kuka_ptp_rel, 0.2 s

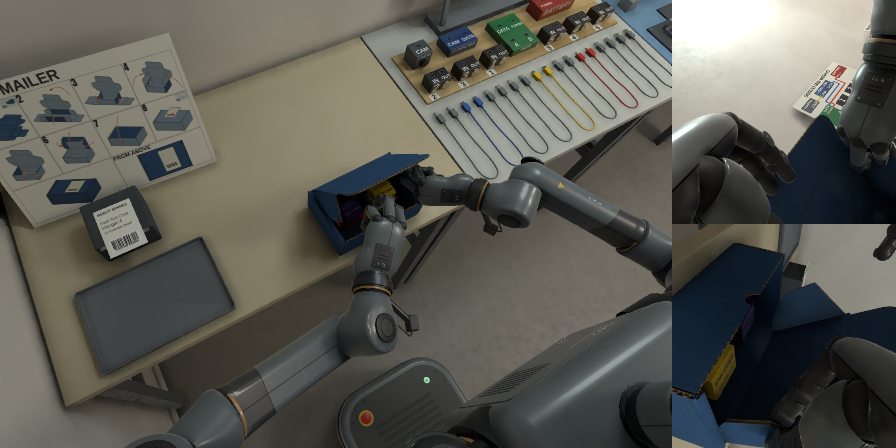R joints 1 49 -17 123 -141 28 119, 539 -126 985, 89 -13 -44, 17 98 6, 0, tips 17 35 123, 24 48 124, 6 53 121, -14 43 56. L joints 66 79 -104 138 -55 -50 109, 455 33 1063, 72 -28 -63, -38 59 -71, 39, tips 17 -19 123, 26 -74 125, 6 -75 125, -13 -40 66. Torso joints 701. Base. Camera 213 315 1791, 34 -26 -90, -49 -87 7

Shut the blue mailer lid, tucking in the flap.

R: PTP_REL {A1 0.07, A2 0.02, A3 0.10, A4 0.12, A5 0.06, A6 0.20, A7 0.05}
L: PTP_REL {A1 -0.73, A2 1.34, A3 1.64, A4 0.09, A5 -0.34, A6 0.24, A7 8.55}
L: GRIP(39.3)
SET_torso({t1 -1.2})
